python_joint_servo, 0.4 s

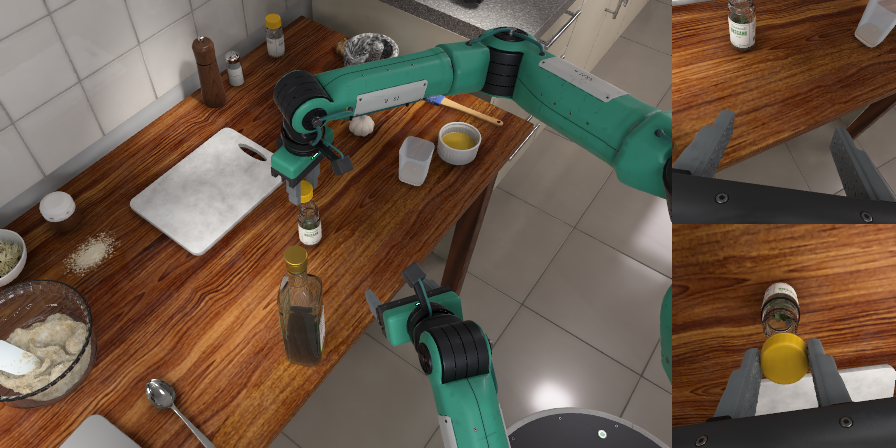R joints 61 68 -54 93 -103 97 -116, 581 -514 146, 5 -4 -100, 68 73 0, 38. L joints 46 -4 -68 100 -139 60 6, 448 -302 126, 16 -80 -58, -98 -20 0, 80. Torso joints 597. Camera 596 166 939, -6 -60 -80, -99 12 -1
right.servo_j([1.057, 1.193, -0.950, 1.630, -1.806, 1.686, -2.032])
right.gripper.move(0.038)
left.servo_j([0.803, -0.063, -1.190, 1.738, -2.434, 1.047, 0.100])
left.gripper.move(0.080)
torso.move(0.597)

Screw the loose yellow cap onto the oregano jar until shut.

right.servo_j([0.977, 1.251, -0.984, 1.801, -1.968, 1.547, -1.903])
right.gripper.move(0.000)
left.servo_j([0.803, -0.063, -1.190, 1.737, -2.433, 1.046, 0.099])
